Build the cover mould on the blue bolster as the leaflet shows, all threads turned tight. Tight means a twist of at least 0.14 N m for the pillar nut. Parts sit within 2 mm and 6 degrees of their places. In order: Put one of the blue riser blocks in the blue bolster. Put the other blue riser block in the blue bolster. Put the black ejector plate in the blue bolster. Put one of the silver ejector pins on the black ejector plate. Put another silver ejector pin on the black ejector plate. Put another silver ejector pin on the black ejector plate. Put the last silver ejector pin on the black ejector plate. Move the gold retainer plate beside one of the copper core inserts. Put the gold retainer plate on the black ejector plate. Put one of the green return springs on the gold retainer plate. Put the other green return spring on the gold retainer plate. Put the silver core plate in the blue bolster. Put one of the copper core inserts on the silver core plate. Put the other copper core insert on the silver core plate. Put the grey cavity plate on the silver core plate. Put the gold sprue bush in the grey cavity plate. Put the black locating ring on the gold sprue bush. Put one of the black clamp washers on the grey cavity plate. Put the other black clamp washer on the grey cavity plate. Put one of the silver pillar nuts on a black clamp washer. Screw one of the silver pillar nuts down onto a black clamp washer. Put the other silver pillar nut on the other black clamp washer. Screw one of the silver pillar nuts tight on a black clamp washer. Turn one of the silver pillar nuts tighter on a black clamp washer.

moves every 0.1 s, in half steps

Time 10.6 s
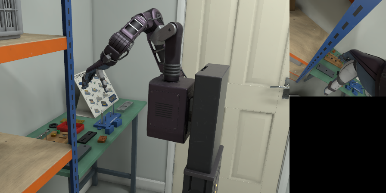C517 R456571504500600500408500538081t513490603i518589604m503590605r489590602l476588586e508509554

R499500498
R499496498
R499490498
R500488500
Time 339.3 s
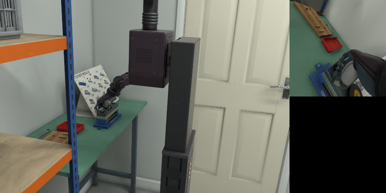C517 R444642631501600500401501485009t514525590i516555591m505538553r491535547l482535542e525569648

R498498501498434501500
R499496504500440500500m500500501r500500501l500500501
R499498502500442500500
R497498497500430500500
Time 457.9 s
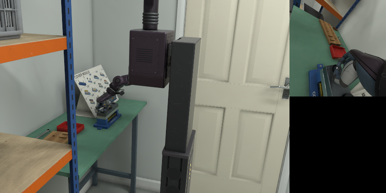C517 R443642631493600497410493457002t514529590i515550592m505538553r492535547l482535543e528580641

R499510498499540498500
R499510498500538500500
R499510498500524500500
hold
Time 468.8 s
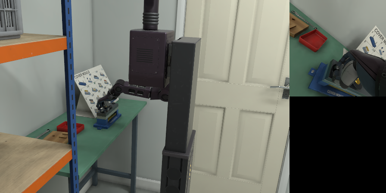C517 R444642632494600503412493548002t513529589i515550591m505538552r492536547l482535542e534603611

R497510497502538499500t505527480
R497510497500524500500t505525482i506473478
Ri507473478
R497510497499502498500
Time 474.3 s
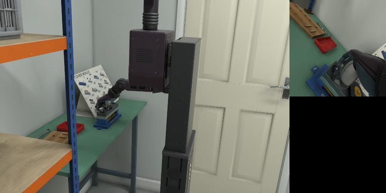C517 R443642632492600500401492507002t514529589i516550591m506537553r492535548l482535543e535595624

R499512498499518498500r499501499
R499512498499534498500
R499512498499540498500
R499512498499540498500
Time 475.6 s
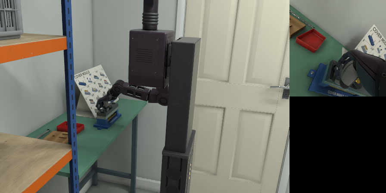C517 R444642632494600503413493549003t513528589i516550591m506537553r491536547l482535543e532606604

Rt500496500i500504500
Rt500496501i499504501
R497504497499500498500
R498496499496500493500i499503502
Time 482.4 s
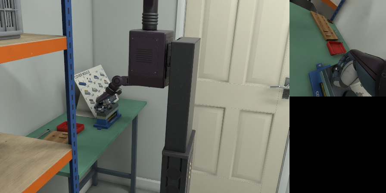C517 R443642631501600500406500467009t514524590i515555591m506536562r492534555l482533550e529588634

R499500498500440500500
R498500501499454502500
R498500499497482505500
R501500496495498505500
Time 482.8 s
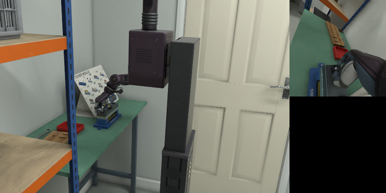C517 R443642631499600499418498443009t514524590i515555591m506536562r492534555l482533550e525585638

R503500497495502505500
R502502499497500505500
R499502498497500505500
hold
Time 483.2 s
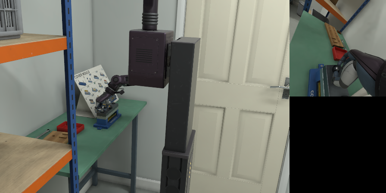C517 R443642631494600496418493444009t514524590i515555591m506536562r492534555l482533550e526586637

R499500498
hold
Rt501505500i501495500
hold
Ri500495500
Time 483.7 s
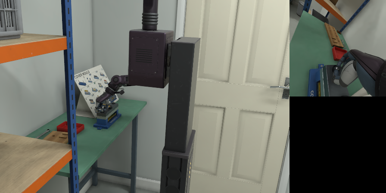C517 R443642631494600496418493444005t515527590i515551591m506536562r492534555l482533550e526586637

Rt500498500i500495500
Rt500502498i501495498
Rt502514492i503486491m500500498r500500498l501500498
Rt503523485i505479482m500500497
Rt504525483i506478480r500500498l501500498
R499502498t504527482i506475479m500500497r500500498l500500498
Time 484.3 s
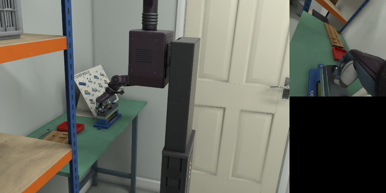C517 R443642631494600496418493444002t515528590i516549592m506536559r492534553l483533548e526586637

R499508498r500500498l500500498
R499512498500508500500t504526481m500500497r500500498l500500498
R499512498500524500500i506475478r500500498l500500498
R499512498499536498500e524514481
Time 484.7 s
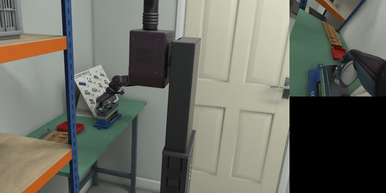C517 R443642631494600497414493450002t514528590i515550592m506537556r492534551l482533545e528586636

R499512498499540498500m500500498r500500498l500501498
R499512498500540500500
R500512500500540500500
R498512501499532498500i506474478m500501498r499501499l500501499
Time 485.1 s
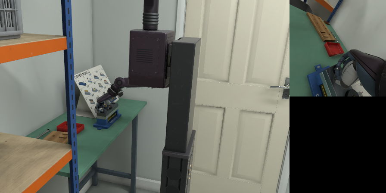C517 R443642631493600498403492477002t511528590i516550592m506537554r492534549l482534544e533590631

R498512501499516498500
hold
hold
Rt505515492i502484491
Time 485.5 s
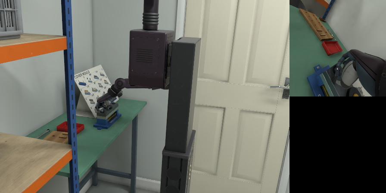C517 R443642631493600498402493483003t510528590i516550592m506538553r491535548l482535543e534591629

Rt500499500i500499500
Rt500498500i500502500
Rt500496500i499505500
Rt499495501
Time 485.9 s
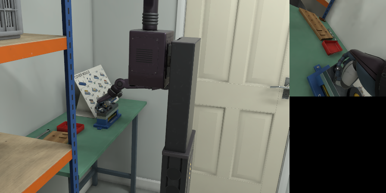C517 R443643631493600498402493484005t510527588i516551590m506538553r491535548l482535543e533591629

hold
R498502499501502496500i499504502
R498494499503500487500t499496501i499505502
R498492499503500487500t500497501
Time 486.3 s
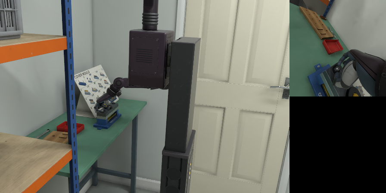C517 R443642631497600499401497484011t509523589i515555592m506538553r491535548l482535543e532591630

Rt501499501i500501501m500500502r500500501l500500501
R499496498t503501501i500499500m500500505r500499504
Rt504502500m500498506r500499503l500498504
Rt503502500m500499506r500501504l500499503
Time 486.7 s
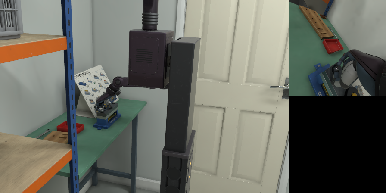C517 R443642631500600500401500484010t512523590i515556592m506536558r491534551l482534546e531591630

R499500498500488500500t502501500m500500505r500501503l501498503
R498500499500464500500i499499499r500500504l501499503
R498500499500448500500t501500500e474474534
R498500499500444500500
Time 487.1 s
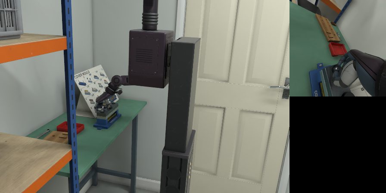C517 R443642631500600500410500457009t514524590i514555591m506537562r492534555l482532549e528587635

R499500498498458501500l500500501
R499500498499480502500
R499500498497494505500
R501500498497500505500
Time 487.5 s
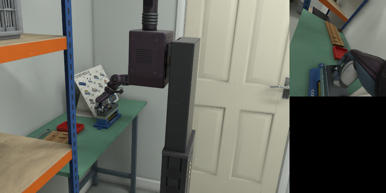C517 R443642631498600498417498444009t514524590i514555591m506537562r491534556l482532550e526586637

R501502498497502505500
R499502498497500505500
R499500498497500503500
R499500498
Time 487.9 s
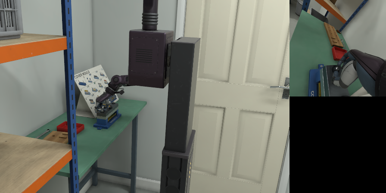C517 R443642631495600496417493445009t514524590i514555591m506537562r491534556l482532550e527586636

hold
hold
Rt500505500i500495500
hold
Ri500495500
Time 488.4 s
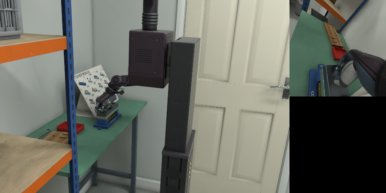C517 R443642631495600496417493445004t514527590i515551592m506537562r491534556l482532550e527586636

Rt500497500i500495500
Rt501502498i501496498
Rt502514492i503486491m500500498r500500498l500501499
Rt503523485i505479483m500500497l501500498
Rt504525483i506477481r500500497l501500498
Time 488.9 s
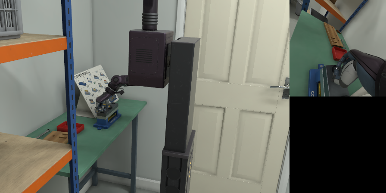C517 R443642631495600496417493445003t515528590i516549591m506537560r492534554l482533549e527586636

R499502498t504526481i506475479m500500497l501500498
R499508498r500500498l501500498
R499512498500508500500t504526481m500500497r500500498l500500498
R499512498500524500500r500500498l500500498
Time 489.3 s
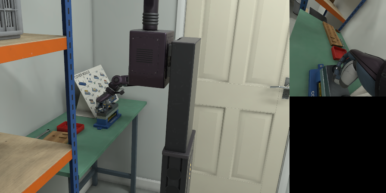C517 R443642631494600496414493449002t514528590i515550592m506537556r492534551l483533546e527586636

R499512498500536500500
R499512498500540500500m500500498r500500498l500501498
R500512500499540498500
R498512501499540498500
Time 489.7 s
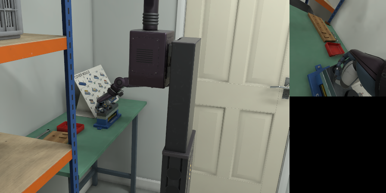C517 R443642631493600498403493475002t511529590i516550592m506537554r492534549l482534544e532588633

R498512501499532498500i506474478m500501498r500501498l500501499
R498512501500518500500
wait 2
Rt508521487i504478485r500501500
Rt503508496i501491496
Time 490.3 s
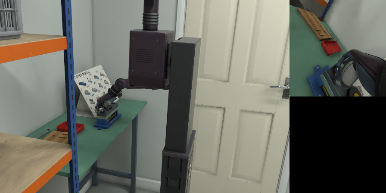C517 R443642631492600499401492486003t510528590i516550592m506538553r492535548l482534543e534591629

R499512502t500499500i500501500r500499500
Rt500497500i500504500r500499500
Rt500495500i500505500
Ri499505501
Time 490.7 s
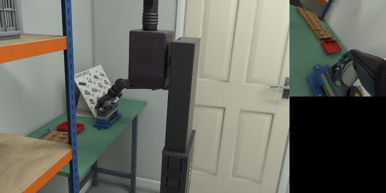C517 R443643631492600499401492486006t510527588i516552590m506538553r492534548l482534543e534591629

R499504498501500498500
R498498499502500491500t499497501i499504502
R498492499502500485500t504498502i499501501m499499510r500499508l500498507
R498492499501500489500t505505499i500494498m499499508r500500506l500499506
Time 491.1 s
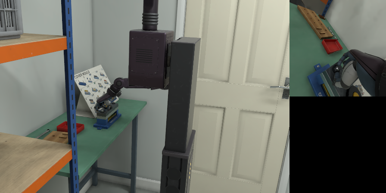C517 R443642632498600500401498486011t511523589i515555592m506537555r492534550l482534545e532591630

Rt505513496i502487494m500500504r500501502l500500503
Rt502500501i500502501m500500502r500500502l500500501
Ri499505502m500500502r500500502l500500501
R499498496500496500500i499506502
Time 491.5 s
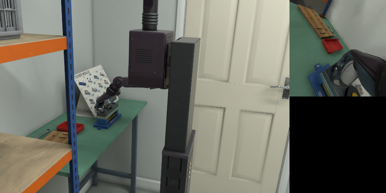C517 R443642632500600500401500486007t515526590i515553591m505536561r492534554l482533549e532591630

R499500496500476500500i500502501m500500501l501500501e490488515
R498500499500456500500
R498500501500448500500i500499500
R498498501500450500500
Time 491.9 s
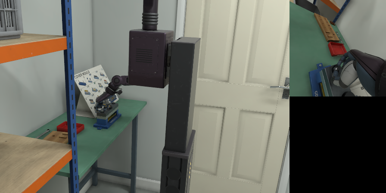C517 R443642631500600500409500460009t515524591i515555592m505536562r492534555l482533550e528587636

R499500498499468502500
R499500498497488505500
R501500498497498505500
R501502498497500505500
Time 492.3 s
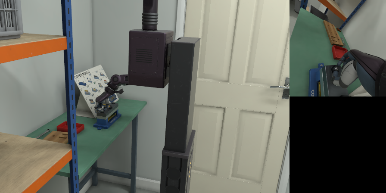C517 R443642631497600498415497447009t515524591i515555592m505536562r492534555l483533550e526585637

R499504498497500505500
R499502498497500503500
hold
hold
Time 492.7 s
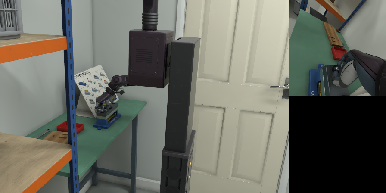C517 R443642631495600496416494447009t515524591i515555592m505536562r492534555l483533550e527586636

Rt500505500i501494500
hold
Ri501494500
Rt500497500i500499499
R499500498501500502500t501510494i502488492m500500499r500500499l500500499
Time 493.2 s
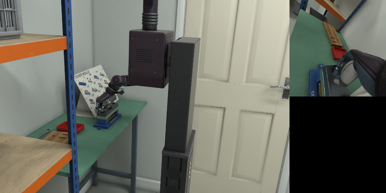C517 R443642631495600496415494447004t515527591i516550593m505536562r492534555l483533550e527586636

Rt503522485i505478482m500500497r500500497l500500498
R499500498t504528478i506474475
R499506498m500500497l500500498
R499510498500504500500t505529477i507472474m500500497r500500498l500500498
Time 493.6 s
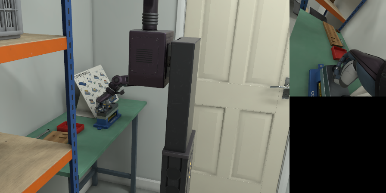C517 R443642631494600496416493447002t515529590i516550591m505536559r492534552l482533548e527586636

R499512498499518498500r500500498
R498512499499530498500m500500497r500500498l501501498
R498512499499538498500
R498512499500540500500m500500498r500500498l500500498
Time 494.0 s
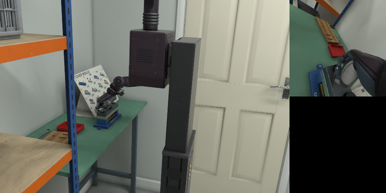C517 R443642631493600497407493464002t513530590i516551591m505537555r492534550l483534545e531587634

R498512499500540500500e521528463
R496512501499538498500i507470473m500501498r499501498l500500498
R496512501499526498500
hold
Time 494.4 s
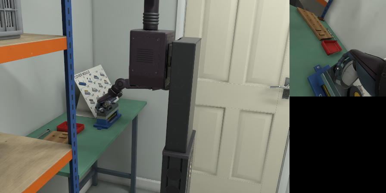C517 R444642631493600499401492488002t510530590i516551592m505537553r491535548l482534543e534592628

hold
Rt508522484i504475481r500501499l500501500
Rt503508496i501490496r500501500
Rt500499500i500501500r500499500l500499500
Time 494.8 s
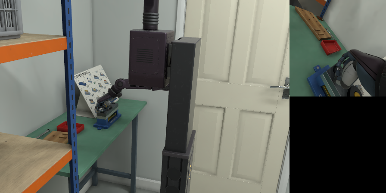C517 R443643631493600499401492488003t510528589i516550591m505538553r491536548l482535543e534592628

Rt500498500i500504500r500499500l500499500
Rt499496500i499506500
Rt499496501i499505501
R498506499501500498500
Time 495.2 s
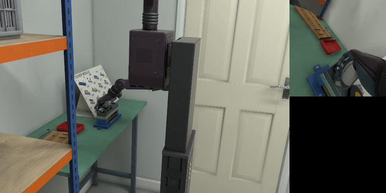C517 R443643631493600499401493489007t510526588i516554590m505538553r492534548l482534543e534592627

R498498499502500491500t499497502i499503502
R499490498502500485500t504499502i499499500m500499509r500499508l501499507
Rt505505499i500492497m500499507r500500506l501500506
R499496498t505512496i502487494m500500503r500501502l500501502
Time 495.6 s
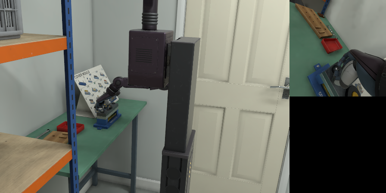C517 R443642632500600500401500489006t513526589i515553590m505536559r492534553l482533548e532592629

Rt501498501i499502501m500500502r500500502l500500502
Rt501496502i499505502m500500502r500500502
R499496496t501495502i499505502r500499502
R499486498t500498501m500500502r500500501
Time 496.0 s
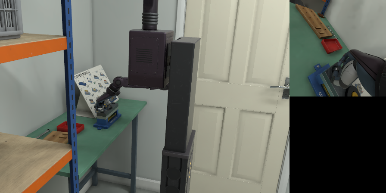C517 R443641631500600500401500489010t515524591i514555592m505536561r492534555l482533550e532592629

R502474499t499494500i499506500
R509460495t498485502i498517503
R521450492t498481507i498519507
R528442490t499486506
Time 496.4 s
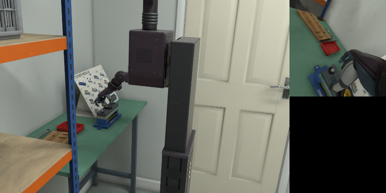C517 R447632631500600500401500489035t513508596i512573597m505536563r492534555l482533550e535588631

R530438489
R524448489499500498500
R517464493
R507482496
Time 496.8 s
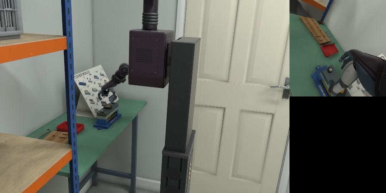C517 R452622629500600500401500489040t513503598i512576599m505536563r492534555l482533550e540583634

hold
R499500498
hold
hold
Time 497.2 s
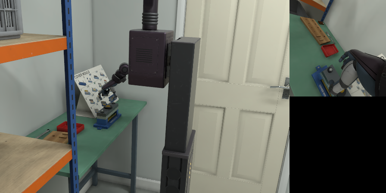C517 R452622629500600500401500489040t513503598i512576599m505536563r492534555l482533550e541582634

hold
hold
hold
hold
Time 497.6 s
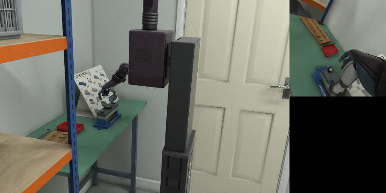C517 R452622629500600500401500489040t513503598i512576599m505536563r492534555l482533550e541582634

done
